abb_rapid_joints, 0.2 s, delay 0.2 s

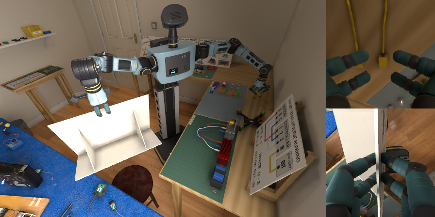R joints 150 63 -141 62 -74 115 -10, 405 -549 392, -17 0 -99, -99 0 17, 0, tips 18 -6 130, 19 5 130, -19 5 130, -19 -7 130. L joints 87 89 -114 75 97 -64 55, 355 613 44, 0 0 -100, -32 -95 0, 29, tips 19 23 109, 19 -23 109, -19 -23 109, -19 23 109. Torso joints 721. Base. Camera 997 -514 800, -72 30 -62, 44 89 -8
T_ROB_R: MoveAbsJ [150.2,63.2,-140.9,62.4,-73.9,115.3,-10.2], vmax, fine, tool0;
T_ROB_R: g_MoveTo 0.0;
T_ROB_R: Set_thumb [18.3,-6.4,130.4];
T_ROB_R: Set_index [18.6,5.5,129.6];
T_ROB_R: Set_middle [-18.6,5.3,129.8];
T_ROB_R: Set_ring [-18.6,-6.6,130.4];
T_ROB_L: MoveAbsJ [87.1,89.5,-114.4,75.1,97.2,-63.6,55.2], vmax, fine, tool0;
T_ROB_L: g_MoveTo 29.3;
T_ROB_L: Set_thumb [18.6,22.9,108.8];
T_ROB_L: Set_index [18.6,-22.6,109.0];
T_ROB_L: Set_middle [-18.6,-22.6,109.0];
T_ROB_L: Set_ring [-18.6,22.8,108.8];
Set_torso [720.5];
Set_base [0.0,0.0,0.0];

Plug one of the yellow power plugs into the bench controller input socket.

T_ROB_R: MoveAbsJ [150.1,63.1,-140.9,62.3,-73.8,115.4,-10.2], vmax, fine, tool0;
T_ROB_R: Set_thumb [18.2,22.6,111.0];
T_ROB_R: Set_index [18.6,-35.5,90.6];
T_ROB_R: Set_middle [-18.1,-35.1,91.8];
T_ROB_R: Set_ring [-18.6,34.4,92.4];
T_ROB_L: MoveAbsJ [83.9,87.2,-116.2,72.9,100.3,-59.2,54.6], vmax, fine, tool0;
T_ROB_L: g_MoveTo 29.7;
T_ROB_L: Set_thumb [18.6,23.2,109.0];
T_ROB_L: Set_index [18.6,-22.9,109.1];
T_ROB_L: Set_middle [-18.6,-23.2,109.2];
T_ROB_L: Set_ring [-18.6,23.0,108.9];
Set_base [0.0,-0.1,0.0];
